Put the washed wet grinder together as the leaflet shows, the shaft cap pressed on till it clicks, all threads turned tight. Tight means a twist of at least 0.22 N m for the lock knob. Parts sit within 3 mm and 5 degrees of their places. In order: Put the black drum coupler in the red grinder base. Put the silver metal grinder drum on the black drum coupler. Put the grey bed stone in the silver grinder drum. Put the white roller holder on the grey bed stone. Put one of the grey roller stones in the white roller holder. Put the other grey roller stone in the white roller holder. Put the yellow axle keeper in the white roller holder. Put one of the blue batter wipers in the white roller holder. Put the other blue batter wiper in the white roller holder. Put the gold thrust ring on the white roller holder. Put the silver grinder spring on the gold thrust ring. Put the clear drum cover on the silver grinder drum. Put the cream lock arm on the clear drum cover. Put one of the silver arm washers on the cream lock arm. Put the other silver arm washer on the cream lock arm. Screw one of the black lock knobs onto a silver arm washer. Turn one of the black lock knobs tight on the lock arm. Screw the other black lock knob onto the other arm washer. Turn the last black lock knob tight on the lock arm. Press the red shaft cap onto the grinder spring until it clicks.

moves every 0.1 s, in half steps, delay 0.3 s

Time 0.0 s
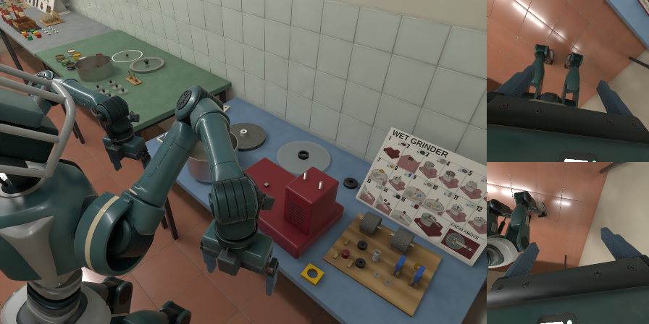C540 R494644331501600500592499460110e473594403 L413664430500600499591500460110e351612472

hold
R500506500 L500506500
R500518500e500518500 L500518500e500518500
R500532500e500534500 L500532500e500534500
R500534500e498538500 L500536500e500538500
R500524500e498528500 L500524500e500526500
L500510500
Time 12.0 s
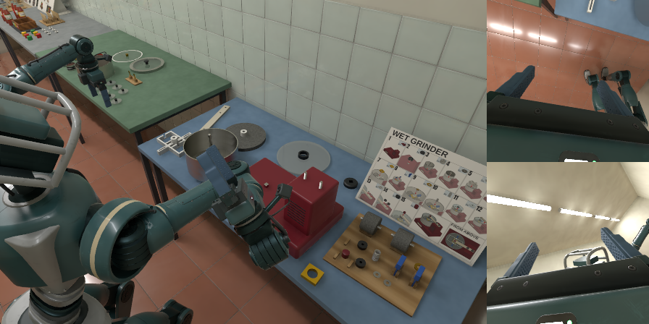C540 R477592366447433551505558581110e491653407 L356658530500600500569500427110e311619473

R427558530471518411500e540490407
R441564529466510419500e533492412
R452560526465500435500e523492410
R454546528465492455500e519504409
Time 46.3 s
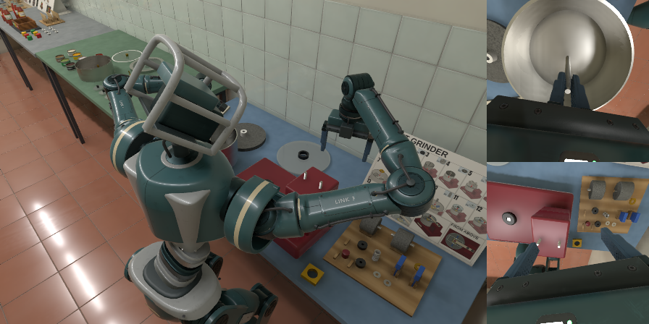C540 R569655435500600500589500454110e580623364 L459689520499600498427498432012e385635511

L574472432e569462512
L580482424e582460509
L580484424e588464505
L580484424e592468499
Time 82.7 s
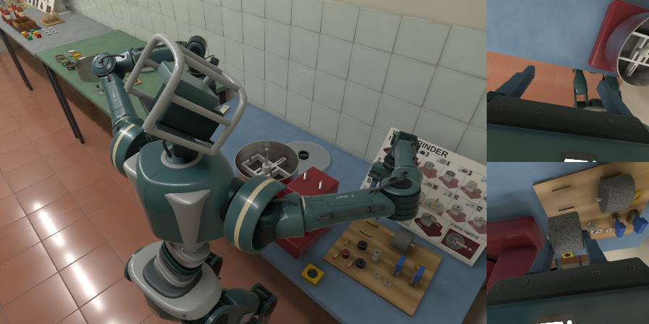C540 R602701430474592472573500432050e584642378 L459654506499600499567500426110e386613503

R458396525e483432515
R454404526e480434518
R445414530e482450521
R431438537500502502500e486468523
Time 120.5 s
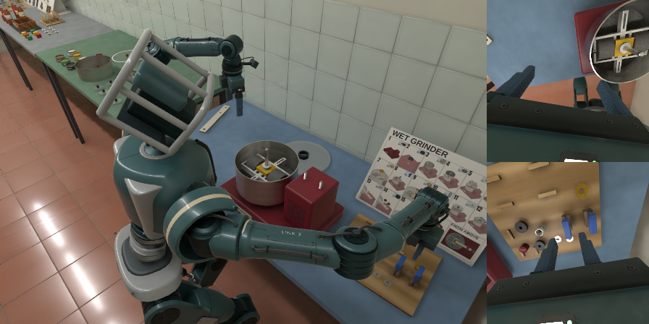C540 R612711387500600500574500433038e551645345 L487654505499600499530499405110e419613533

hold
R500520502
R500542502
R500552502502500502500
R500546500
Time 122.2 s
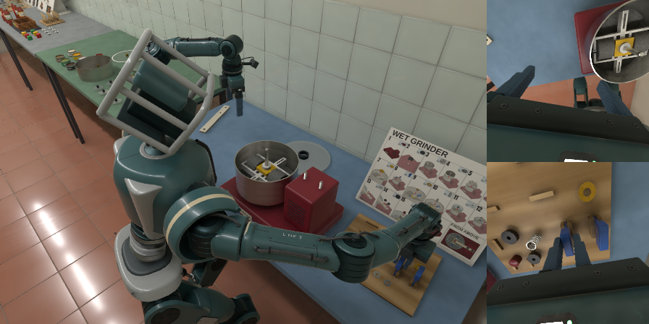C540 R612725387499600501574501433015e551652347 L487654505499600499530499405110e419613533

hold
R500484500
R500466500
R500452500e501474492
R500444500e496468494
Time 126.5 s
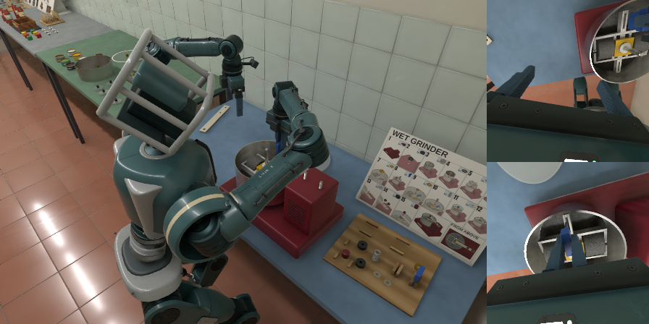C540 R528681481499600501566502425013e536624405 L487654505499600499530499405110e419613533

R502528502
R500518500
R500512500
R502512500
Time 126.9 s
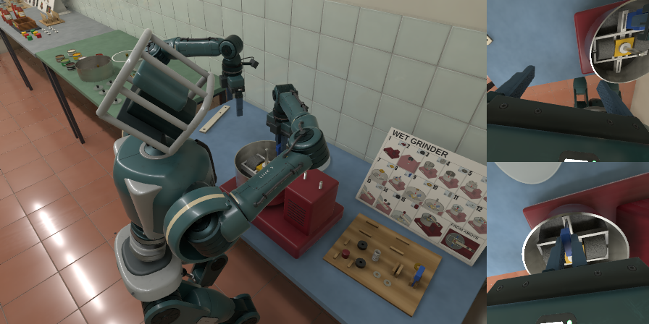C540 R529684481499600501566501425013e536626406 L487654505499600499530499405110e419613533

hold
R500502500
hold
hold
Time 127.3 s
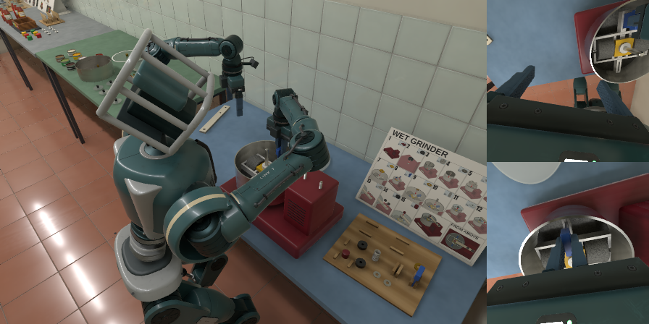C540 R529688481499600501566501425013e537627406 L487654505499600499530499405110e419613533

R500516500
R498532500
R498540502498498500500
R498534502500496500500
R498526500
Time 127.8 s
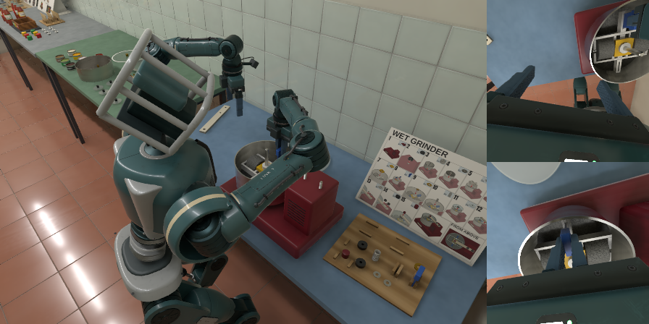C540 R529689481499600501566501425013e537628406 L487654505499600499530499405110e419613533

R500516500
R500508500
hold
hold
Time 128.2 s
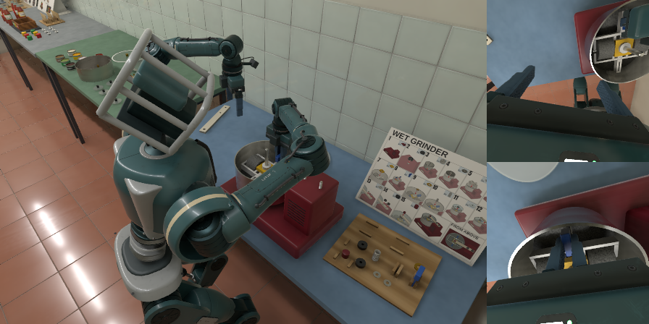C540 R528696481499600501567501426013e537632407 L487654505499600499530499405110e419613533

R500500500498500500515
hold
R500502500500500500500
hold
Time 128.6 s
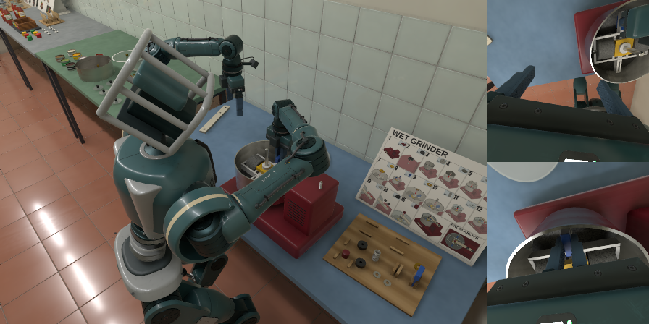C540 R528697481499600501567501426013e537633407 L487654505499600499530499405110e419613533

R500500500
hold
hold
R500488500
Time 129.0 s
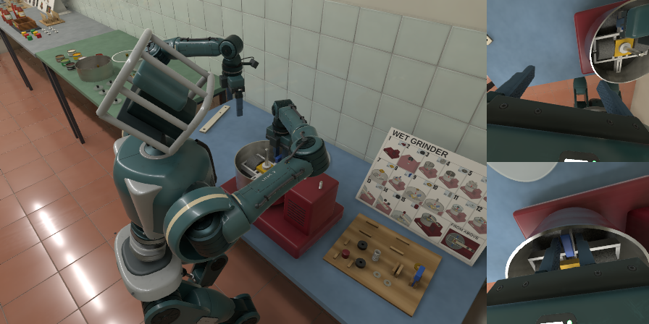C540 R528698481499600501567501426028e537633407 L487654505499600499530499405110e419613533

R498472500e496482500
R500442500e492466497
R500414500e488456495
R502402496e489454493
R507406491500500500510e491458487
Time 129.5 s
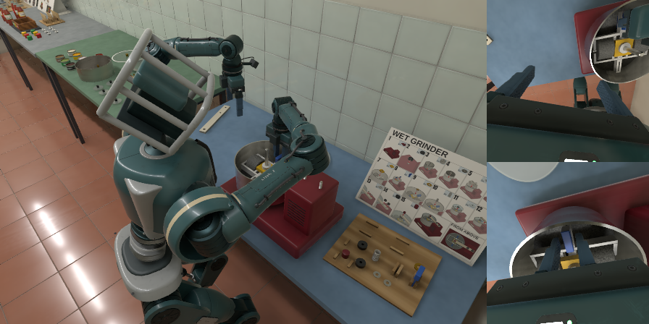C540 R528693481499600501567501426028e537631407 L487654505499600499530499405110e419613533

R522430472500498500500e504468470
R538458449e522482450
R552484428e534490430
R561502417500498500500e539498419
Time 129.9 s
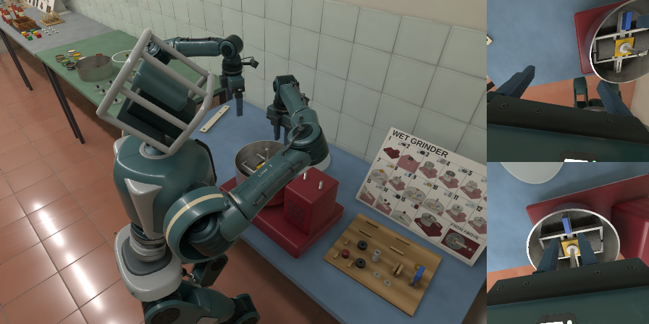C540 R529674480500600501567501426037e535622405 L487654505499600499530499405110e420613533

R565510413e537506415
R565510411498498500500e531508414
R565510411498498500500e525510416
R565510411500496500500e519512417
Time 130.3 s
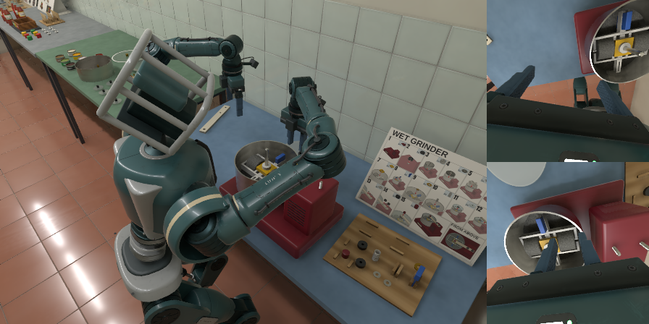C540 R541671464500600501568501427038e541619391 L487654505499600499530499405110e419613533

R565510411e513512419
R565508411498498500500e508514422
R565508411498498500500e504514426
R565512411e501516432
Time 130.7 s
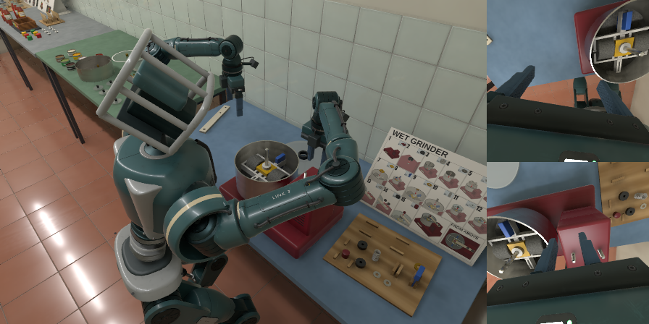C540 R555673445499600501570501429038e547621372 L487654505499600499530499405110e419613533

R565514413500498500500e497518432
R565520415e497520440
R561536419498498500500
R559548420498498500500
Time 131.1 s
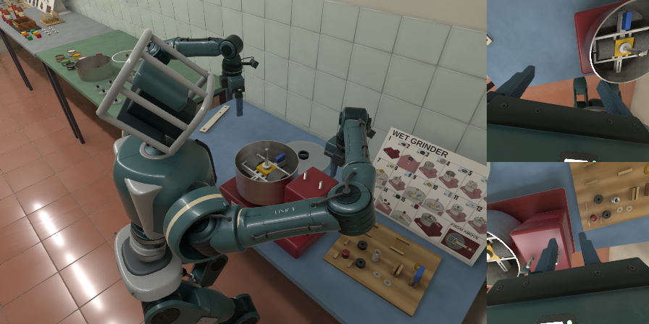C540 R570675426499600501571501429038e549624356 L487654505499600499530499405110e419613533

R556556422
R556556424500498498500
R556558424e493524465
R556558424
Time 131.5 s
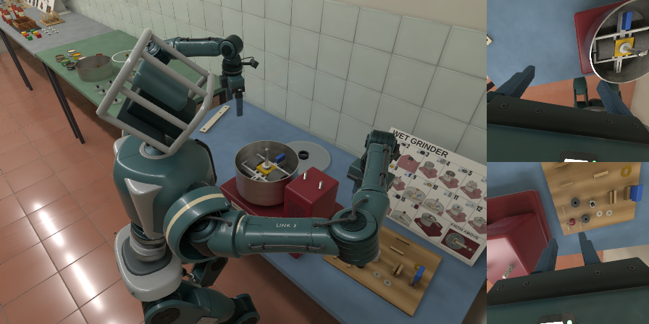C540 R583683409499600501572501431038e548630344 L487654505499600499530499405110e419613533

R556558426500498500500
R556558424
R556558424
R552552430498498498500
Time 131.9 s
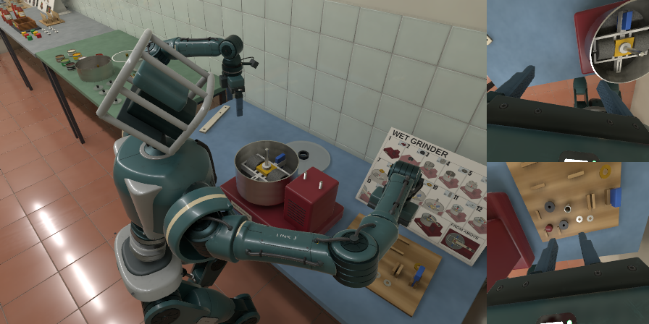C540 R597697391499600501573501432038e547638335 L487654505499600499530499405110e419613533

R532532456
R511512485
hold
hold
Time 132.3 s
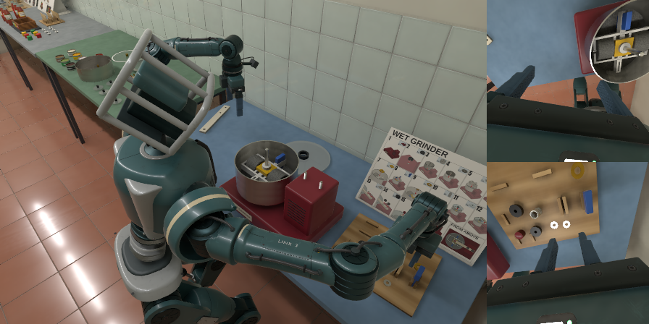C540 R607708378500600500574501433038e547643333 L487654505499600499530499405110e419613533

hold
hold
B504498500
B515493500
B527487500
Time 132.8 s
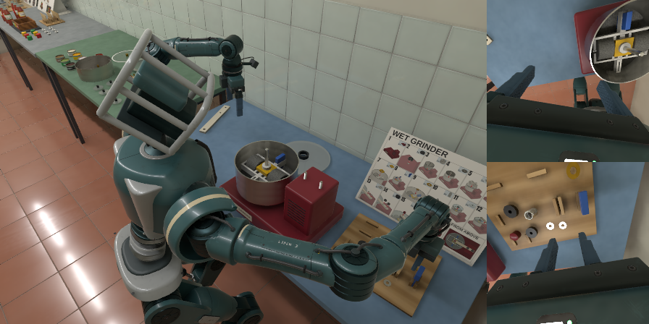C540 R607708377500600500574500433038e547644333 L487654505499600499530499405110e419613533

B534484500
B529486500
B516492500
hold
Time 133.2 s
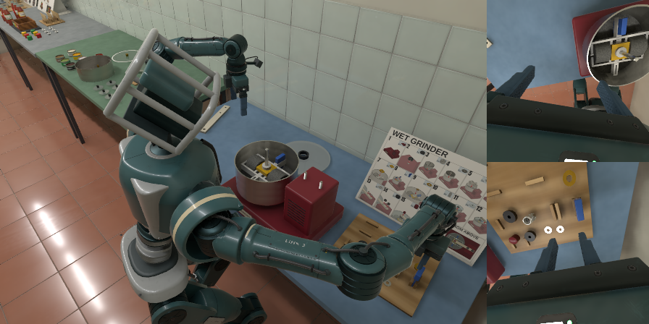C540 R613708377500600500574500433038e553644333 L493654506499600499530499405110e426613533

hold
hold
hold
hold
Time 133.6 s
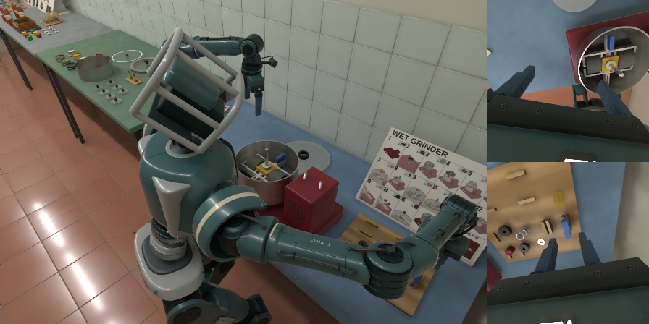C540 R623708378500600500574500433038e562644334 L503654506499600499530500405110e435613534

hold
R500508500
R502518500
R502522500
R500520500
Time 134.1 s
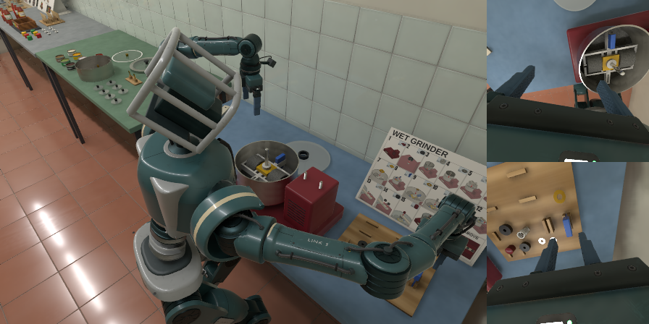C540 R622708378500600500574500433038e562644334 L502654506499600499530499405110e434613534

R500512500
hold
hold
hold
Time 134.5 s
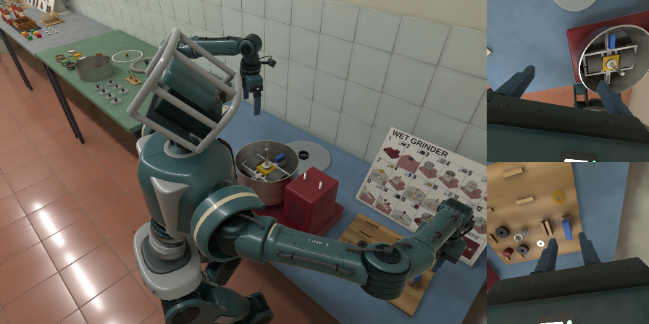C540 R622712378500600500574500433038e562645334 L502654506499600499530499405110e435613534

R500522502
R500544502
R500552502502500500500
R500546500
R500536500
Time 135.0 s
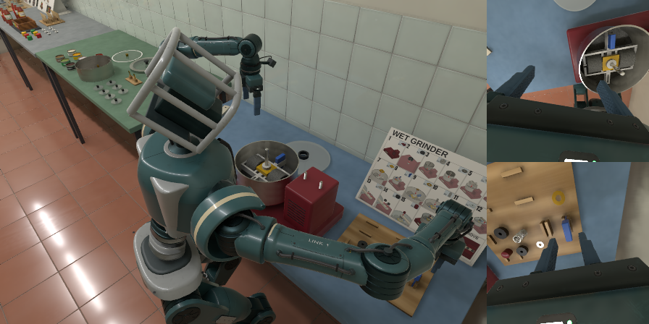C540 R622714378500600500574500433038e562646335 L502654506499600499530499405110e435613534

R500524500
R500510500
hold
hold
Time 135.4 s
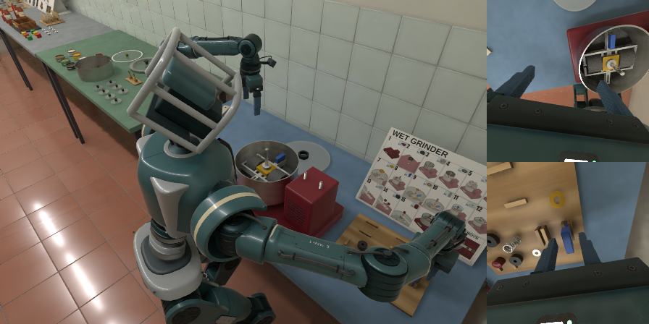C540 R622724378500600501574501433038e563650336 L502654506499600499530499405110e435613534

R500500500500500500462
hold
hold
hold
hold
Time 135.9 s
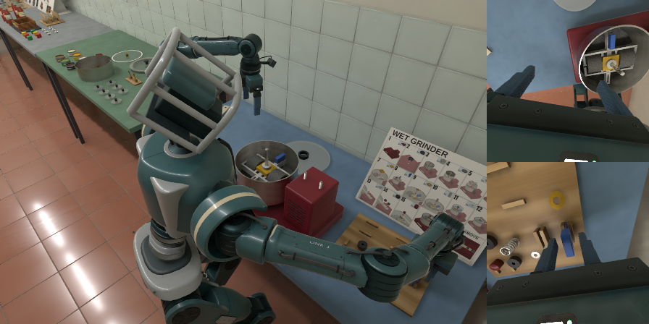C540 R622725378500600501574501433037e563651336 L502654506499600499530499405110e435613534

hold
hold
hold
hold
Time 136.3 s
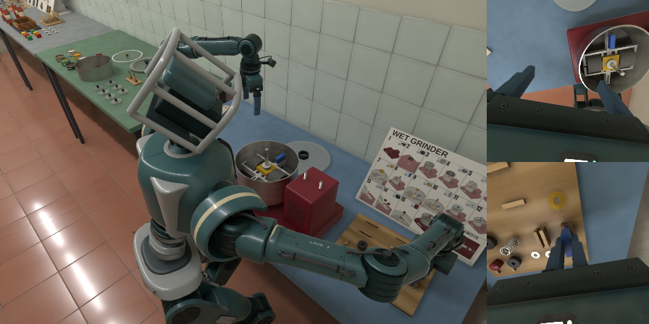C540 R622725378500600501574501433013e563651336 L502654506499600499530499405110e435613534

hold
R500482500
R500464500
R500448500e498474494 Le500500500
R500438500e496470494
R496420502e497468492
R489406507e493464489
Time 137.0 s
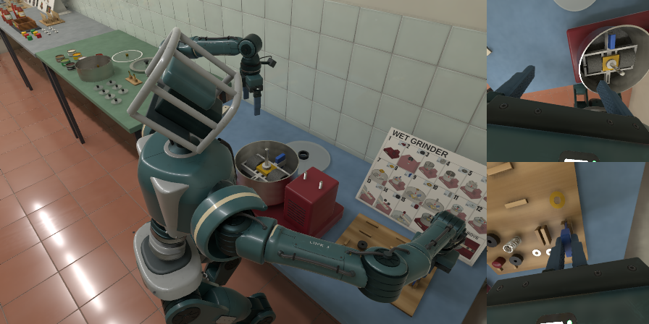C540 R622720378500600501574501433013e562648335 L502654506499600499530499405110e435613534

R470410520
R449424534500502500500
R432434545
R424438552500502502500
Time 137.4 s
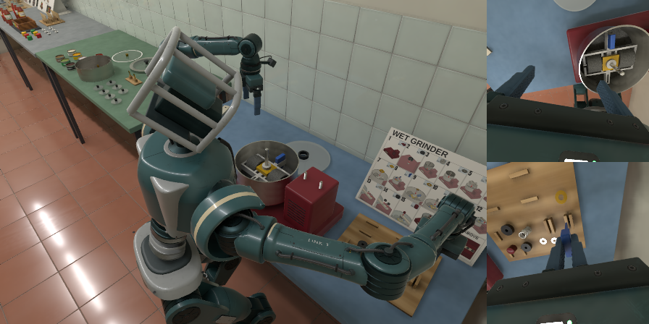C540 R621705379500600501574501433013e561643333 L502654506499600499530499405110e435613534

R419442554500502502500
R419442556500502502500e496468504
R417444556500502502500
R419444556
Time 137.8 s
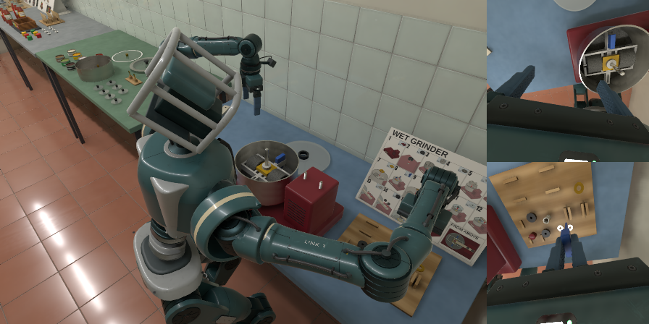C540 R608690387501600501573500432013e559637329 L502654506499600499530499405110e435613534

R419444554500502502500
R419442554
R419442556502502500500
R419442556502502500500e501460534
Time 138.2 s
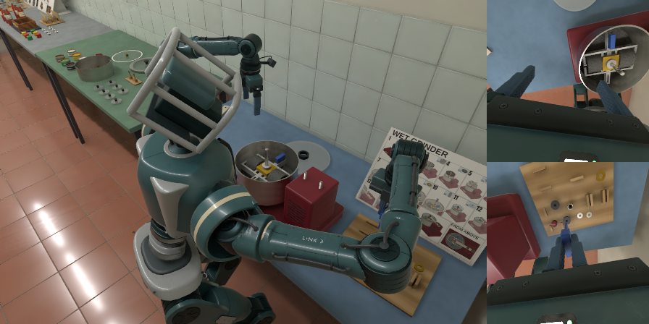C540 R590678399500600501572500431013e558631331 L502654506499600499530499405110e435613534

R419444554500502502500e499454540
R417446556500502502500
R413464557
R411484561500502500500
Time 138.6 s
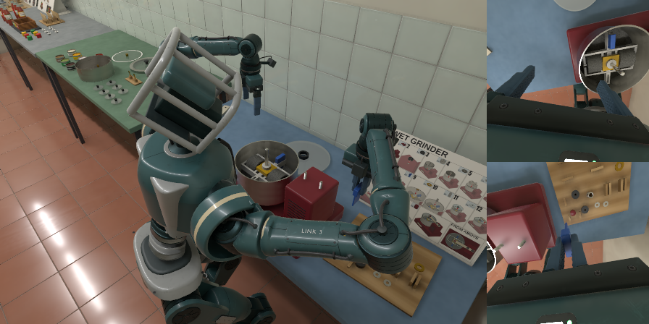C540 R573665410501600501571501430013e559624337 L502654506499600499530500405110e435613534

R409496563
R407500563502502502500e495466566
R407500563502502502500e490464569
R407502563e486466577
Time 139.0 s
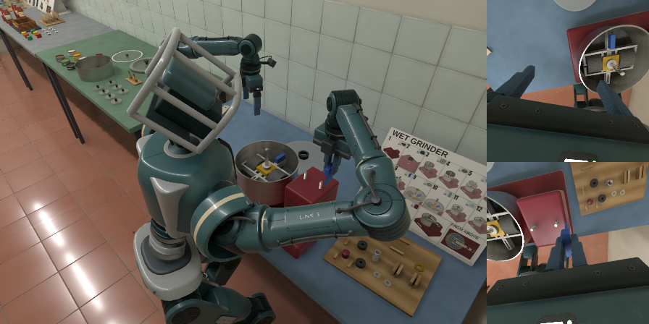C540 R552657424501600501570500428013e559614352 L502654506499600499530500405110e435613534

R409510563500502500500
R411520561502504500500
R411530561
R411538559502502502500
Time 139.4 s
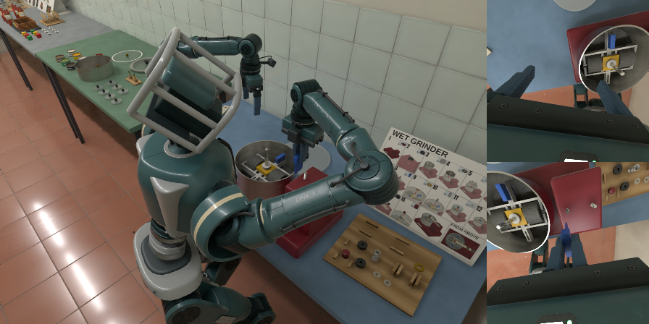C540 R534657435500600501569501428013e557608363 L502654506499600499530500405110e435613534

R413540561e467492590
R419542558e461494585
R441558541500502500500
R468572524
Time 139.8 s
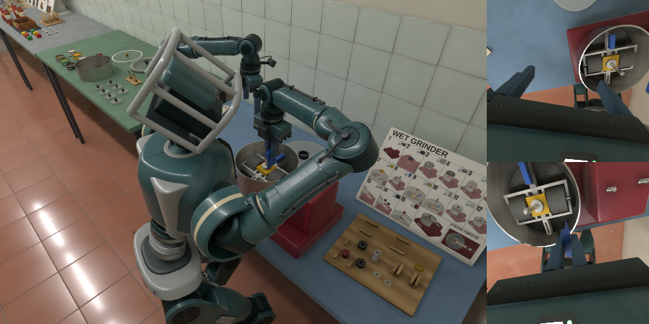C540 R515663448500600501567501426013e552605382 L502654506499600499530500405110e435613534

R489564509
R498544502
R500522500502500500500
hold
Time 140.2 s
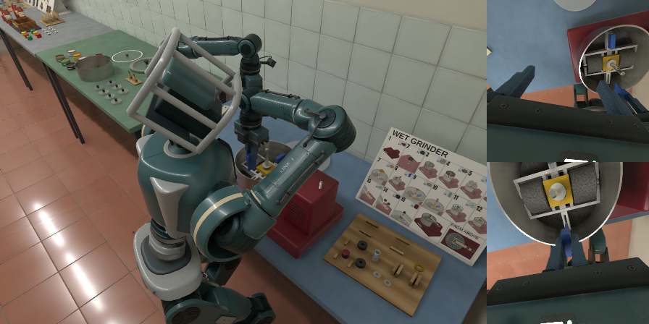C540 R501676457500600500566500425013e546606398 L502654506499600499530499405110e435613534

hold
hold
R502516502
R504530502
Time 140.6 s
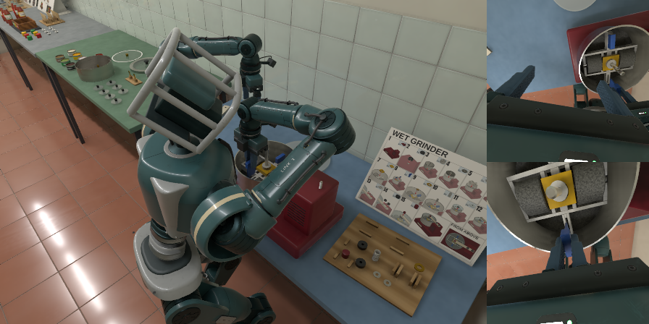C540 R501682457500600501566501425013e546609399 L502654506499600499530499405110e435613534

R504528500
R502518500
R500512500
R500510500
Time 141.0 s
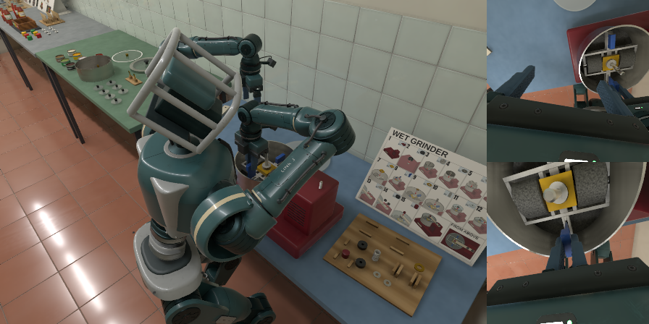C540 R502686458500600501566501425013e547610400 L502654506499600499530499405110e435613534

hold
hold
hold
R500516500
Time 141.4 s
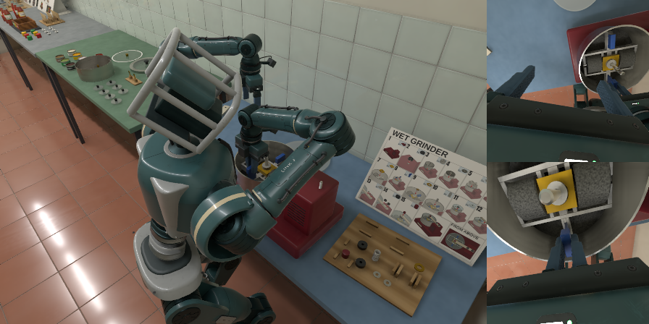C540 R502688458500600501566501425013e547612401 L502654506499600499530499405110e435613534

R500532500e499508510
R500538500498498500500e499512514
R500536500e501512512
R500526500500498500500
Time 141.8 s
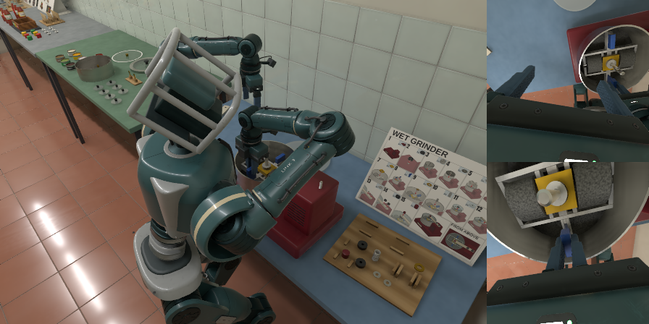C540 R502691458500600501566501425013e547612401 L502654506499600499530499405110e435613534

R500516500
R500508500
hold
hold
